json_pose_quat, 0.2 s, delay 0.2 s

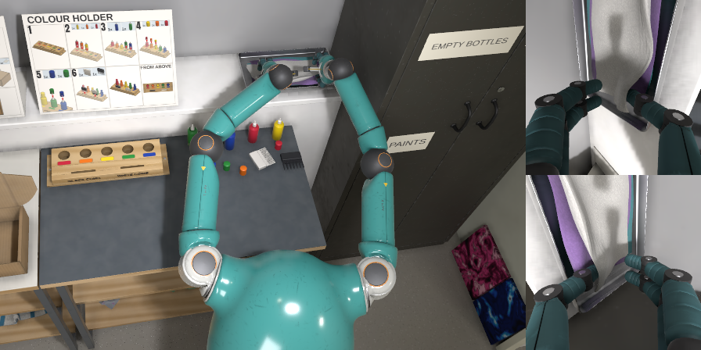R 836 -96 206, 69 13 -71, 70 12 70, 28, tips 0 -23 145, 12 22 147, -12 22 147. L 788 86 203, 69 14 -71, -70 -15 -70, 28, tips 0 23 145, 12 -22 147, -12 -22 147. Base. Camera -494 200 1526, 56 -8 -83, 3 -99 11
{"right": {"position": [0.836, -0.096, 0.206], "rotation": [0.242, 0.595, 0.708, 0.294], "gripper": 0.028, "thumb": [0.000, -0.023, 0.145], "index": [0.012, 0.022, 0.147], "middle": [-0.012, 0.022, 0.147]}, "left": {"position": [0.788, 0.086, 0.203], "rotation": [0.295, -0.718, 0.583, -0.240], "gripper": 0.028, "thumb": [0.000, 0.023, 0.145], "index": [0.012, -0.022, 0.147], "middle": [-0.012, -0.022, 0.147]}, "base": [0.000, 0.000, 0.000]}

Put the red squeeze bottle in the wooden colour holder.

{"right": {"position": [0.809, -0.101, 0.209], "index": [0.012, 0.022, 0.146]}, "left": {"position": [0.761, 0.080, 0.206], "rotation": [0.294, -0.719, 0.584, -0.236], "index": [0.012, -0.022, 0.146], "middle": [-0.012, -0.022, 0.146]}}
